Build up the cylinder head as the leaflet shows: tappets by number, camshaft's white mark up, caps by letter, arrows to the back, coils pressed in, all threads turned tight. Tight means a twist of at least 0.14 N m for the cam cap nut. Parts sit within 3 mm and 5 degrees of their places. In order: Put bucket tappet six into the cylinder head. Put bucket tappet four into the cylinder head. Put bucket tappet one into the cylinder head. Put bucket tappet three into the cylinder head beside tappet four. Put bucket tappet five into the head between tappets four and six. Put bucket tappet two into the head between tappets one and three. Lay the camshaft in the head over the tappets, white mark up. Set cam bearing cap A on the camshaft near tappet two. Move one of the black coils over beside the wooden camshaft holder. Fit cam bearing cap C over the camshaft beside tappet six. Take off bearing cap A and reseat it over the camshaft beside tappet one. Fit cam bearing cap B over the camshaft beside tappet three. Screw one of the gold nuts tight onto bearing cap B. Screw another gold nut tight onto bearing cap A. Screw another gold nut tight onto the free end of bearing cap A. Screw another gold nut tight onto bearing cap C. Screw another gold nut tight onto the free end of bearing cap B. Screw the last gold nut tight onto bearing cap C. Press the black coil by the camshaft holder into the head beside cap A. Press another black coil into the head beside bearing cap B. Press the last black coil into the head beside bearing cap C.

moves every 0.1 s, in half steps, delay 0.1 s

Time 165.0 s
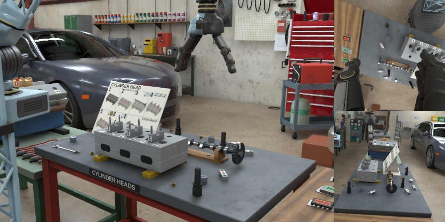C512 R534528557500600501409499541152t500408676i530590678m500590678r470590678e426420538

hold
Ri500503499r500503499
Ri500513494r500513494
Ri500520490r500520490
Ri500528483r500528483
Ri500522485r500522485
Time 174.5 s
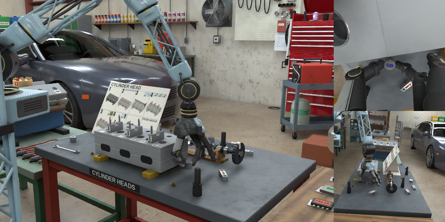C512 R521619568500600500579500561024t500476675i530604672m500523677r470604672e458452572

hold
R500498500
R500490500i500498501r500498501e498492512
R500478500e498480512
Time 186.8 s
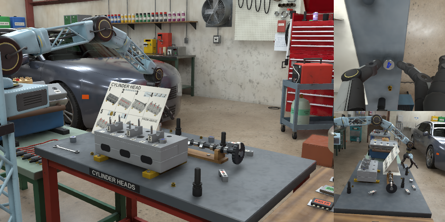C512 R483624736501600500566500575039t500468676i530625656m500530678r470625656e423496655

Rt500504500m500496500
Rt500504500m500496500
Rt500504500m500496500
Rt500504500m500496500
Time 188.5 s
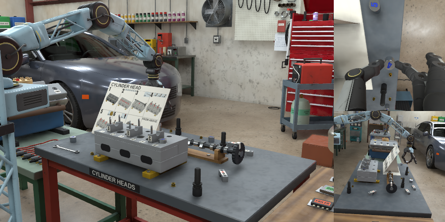C512 R483603734501600501566499575024t500475675i530601674m500523677r470601674e421482652

R500378489i500495502r500495502e481430480
R500376489
R496378484
R498380475
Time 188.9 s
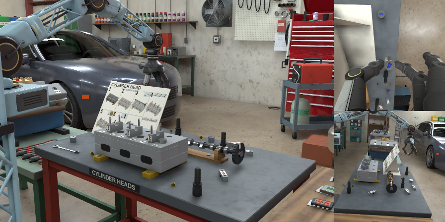C512 R483576732501600501566499575024t500475675i530596676m500523677r470596676e417465647

R499390455
R496406431
R494432405499498503500
R494460390
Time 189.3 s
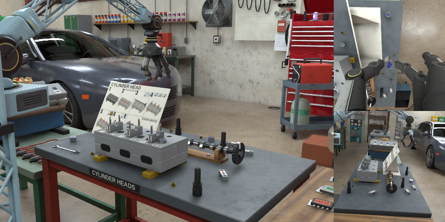C512 R482554721501600501566499575024t500475675i530595676m500523677r470595676e412447638

R497484380
R494496377
R493498376
R494500377498498501500
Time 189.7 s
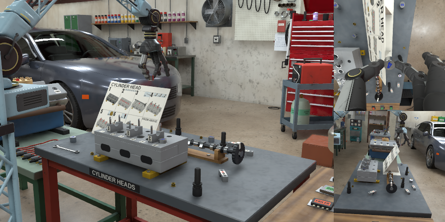C512 R481551698500600501566499575024t500475675i530595676m500523677r470595676e409430622

R495500377
R494500379
R494498377
R494500377
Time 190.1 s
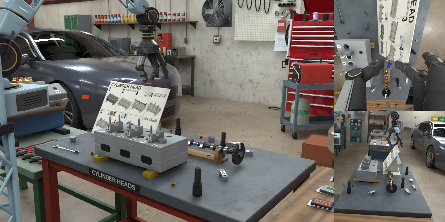C512 R480551671500600501565499576024t500475675i530595676m500523677r470595676e405418607

R494500379498498501500
R494500379
R494498379
R494498377
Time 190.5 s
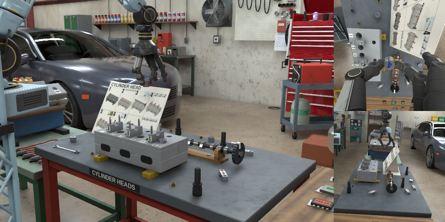C512 R478551642500600501564499577024t500475675i530595676m500523677r470595676e402410593

R494502377
R494506377498498501500
R494518384
R494538390
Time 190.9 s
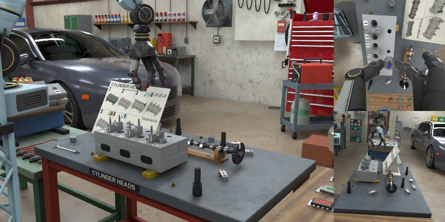C512 R476552615500600501564499577024t500475675i530595676m500523677r470595676e398404581

R497566406
R498592432
R498608458
R498612475
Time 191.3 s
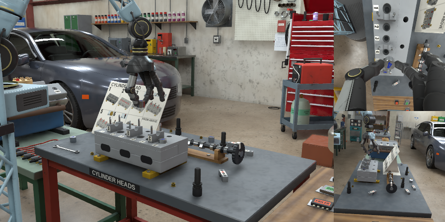C512 R475568597500600501564500577024t500475675i530595676m500523677r470595676e405406577

R500598483
R500574489
R500548494
R499526498
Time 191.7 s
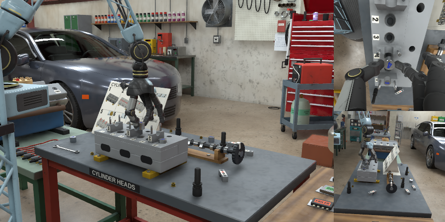C512 R475587593499600500564500577024t500475675i530595676m500523677r470595676e420415582

R498514501
R500508500
R500506500
hold
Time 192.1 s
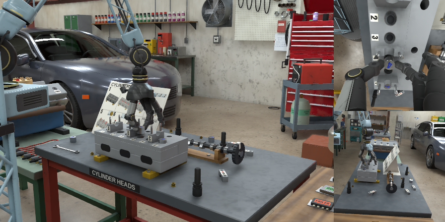C512 R475591593500600500564500577024t500475675i530595676m500523677r470595676e424417582

hold
hold
R498512496
R496522495
R498522496
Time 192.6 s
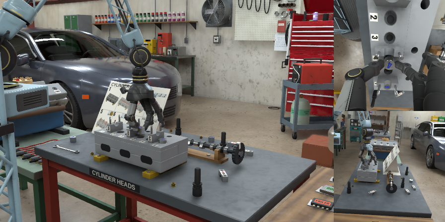C512 R475591593500600500564500577024t500475675i530595676m500523677r470595676e425418583

R500516500
R498512501
R500512500
R500508500
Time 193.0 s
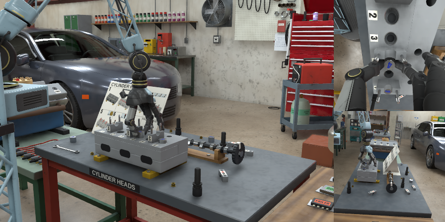C512 R475596593500600500564500577024t500475675i530595676m500523677r470595676e428420583

hold
hold
Rt500511496m500482493
Rt500501500m500499500
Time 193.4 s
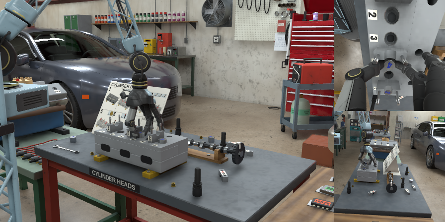C512 R475596593500600500564500577024t500475675i530595676m500523677r470595676e428421584

Rt500499500m500501500
hold
Rt500498500
Rm500500499
Rt500494500i500502499m500504500r500502499
Rt500489501i500515492m500509501r500515492
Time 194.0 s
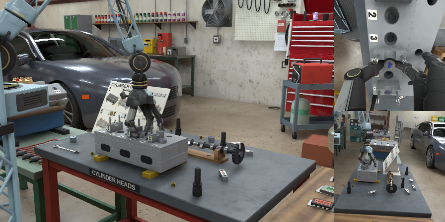C512 R475596593500600500564500577028t500474675i530595676m500525677r470595676e428421584

Rt500487501i500517491m500510501r500517491
Rt500487501i500516490m500510501r500516490
Rt500489501i500515489m500509501r500515489
R500502500i500513490r500513490
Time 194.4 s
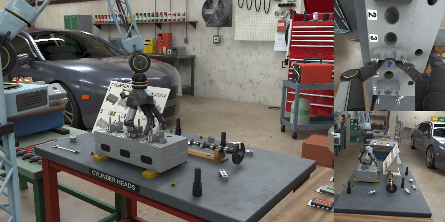C512 R475596593500600500564500577044t500465675i530611668m500532677r470611668e428421583

R500500500t500503500i500509493m500494499r500509493
R500498500t500516497i500498502m500478494r500498502
R500482500t500525494i500492506m500465489r500492506
R499454503500498500500t500524493m500469488
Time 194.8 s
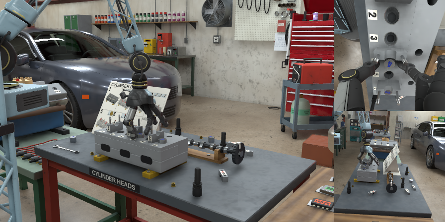C512 R475596593500600500564500577040t500464675i530622659m500528676r470622659e428421583

R490428508500494500500t500492503i500506495m500517505r500506495
R482406520500490500500m500527509
R470412542500480500500t500483505m500527509
R453436571498468501500m500510502
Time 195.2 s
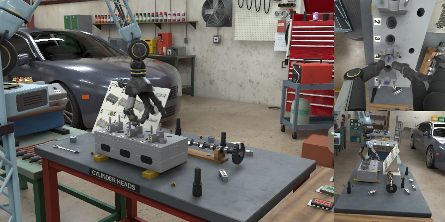C512 R473582595500600501561500580028t500473674i530622660m500524676r470622660e416412581

R442462591498458501500
R436482597498454501500
R433496596500454500500
R434504598500454500500
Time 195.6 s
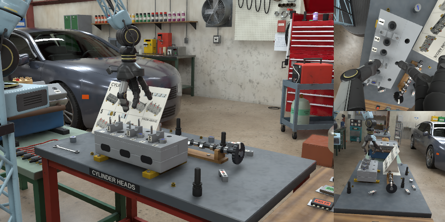C512 R462572613500600500535500594046t500465676i530624657m500534678r470624657e403407583

R434516598501454502500
R437530595501456502500
R442548586501460502500
R448566579502464499500
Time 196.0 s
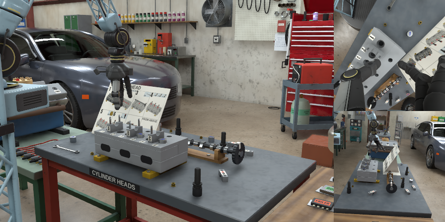C512 R447576634500600499502501600046t500465676i530624657m500534678r470624657e401409591

R453582571503468501500
R459592560503472501500
R465598553502476499500
R468596548502478499500
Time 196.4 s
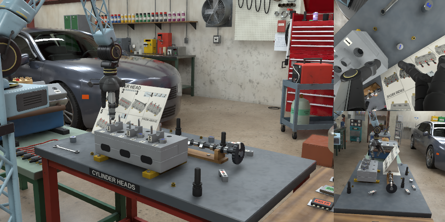C512 R437592649500600499477501597046t500465676i530624657m500534678r470624657e407419608

R473582539502482499500
R482562529502486499500
R488542518502490499500
R495526509
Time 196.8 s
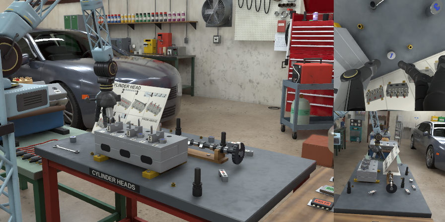C512 R431610658500600499463501593046t500465676i530624657m500534678r470624657e411432623

R498514501
R499508498
R500504500
hold
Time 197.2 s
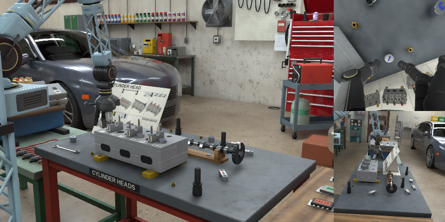C512 R430614659500600500462500592046t500465676i530624657m500534678r470624657e411435626

R502502499
hold
hold
hold
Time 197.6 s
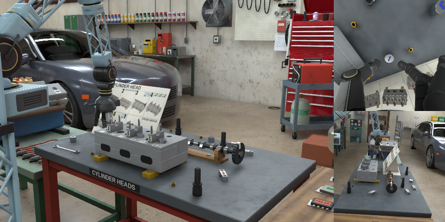C512 R431615659501600500462500592046t500465676i530624657m500534678r470624657e412435627

R499516498
R499534498
R499538498499500503500
R499530498
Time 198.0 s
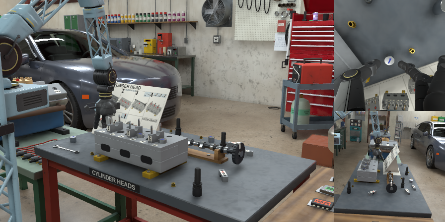C512 R430620659500600500462500592046t500465676i530624657m500534678r470624657e413438629

R499522498
R498516501
hold
R500502500
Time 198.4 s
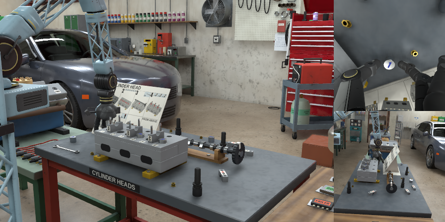C512 R430624659499600500462500592046t500465676i530624657m500534678r470624657e416442631

hold
hold
Rt500503500m500496500
Rt500505500m500494500
hold
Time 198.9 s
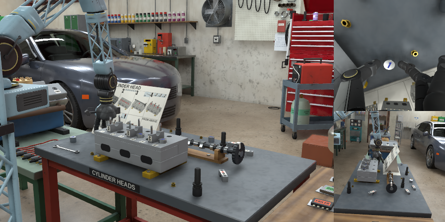C512 R430624659499600500462500592045t500465676i530624657m500533678r470624657e416443631

Rt500505500m500494500
Rt500505500m500494500
Rt500505500m500494500
Rt500505500m500494500
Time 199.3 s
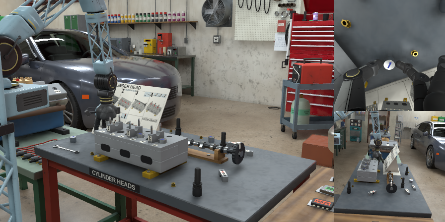C512 R430624659499600500462500592032t500471676i530624657m500526678r470624657e416443631

Rt500501500m500498499
Rt500508497i500497503m500486494r500497503
Rt500517493i500493506m500473488r500493506
Rt500524490m500465483
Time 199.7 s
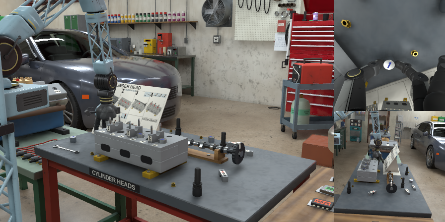C512 R430624659499600500462500592027t500473676i530624657m500523678r470624657e416443631

Ri500492506m500466484r500492506
R500498500i500492506r500492506
R500492500i500492506r500492506
R500486500i500492505r500492505
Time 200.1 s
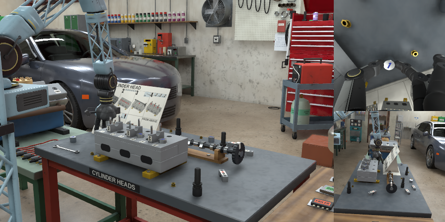C512 R430624659499600500462500592024t500475675i530616664m500522677r470616664e416443631

R499484498i500492505r500492505
R501470497500502500500i500492505r500492505
R502448495500506500500i500492505r500492505e476458473
R503424481500514500500e469438456
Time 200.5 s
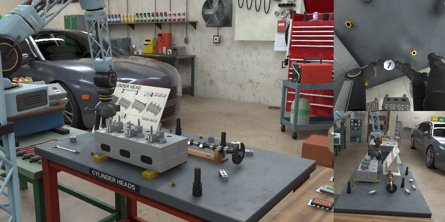C512 R430620658500600500462500593024t500475675i530605671m500522677r470605671e414439629

R508404467500526500500e465424434
R515394453500540500500e460418421
R517396441500550500500e455422417
R518418428498560501500
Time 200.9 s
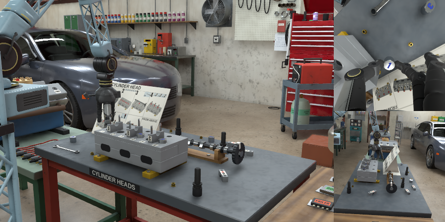C512 R432600652500600500480500598024t500475675i530600675m500522677r470600675e406424616

R520454416498570501500
R525482412498574501500
R526496414498572501500
R522500426498564501500
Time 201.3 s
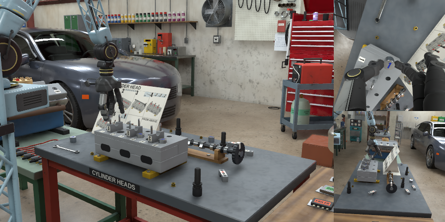C512 R437589635500600500530500595024t500475675i530599675m500522677r470599675e401413603

R516500444498548501500
R509502464500530500500
R502508484
R501512497
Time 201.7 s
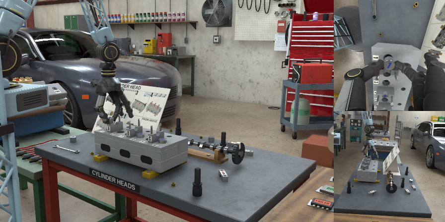C512 R440589622500600500563500578024t500475675i530599675m500522677r470599675e402412599

R501510502
R501506502498500501500
R500504500
hold
